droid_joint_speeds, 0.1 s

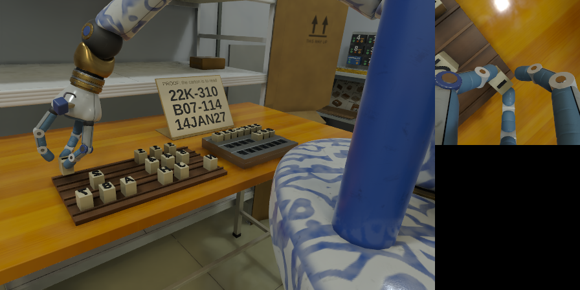R joints -50 59 22 74 4 38 -7, 265 590 66, -23 34 -91, 47 86 20, 27, tips 0 -23 146, 17 9 144, -18 13 146. Torso joints 518. Base. Camera -266 293 315, 93 -3 -37, -2 -100 5

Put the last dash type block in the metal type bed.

[0.40, -0.35, 0.12, 0.47, 0.04, 0.00, -0.23, 0.93, 0.000, 0.000, 0.000, 0.000, 0.000, 0.000, 0.000, 0.000, 0.000, -0.001, 0.000, 0.000, 0.00]
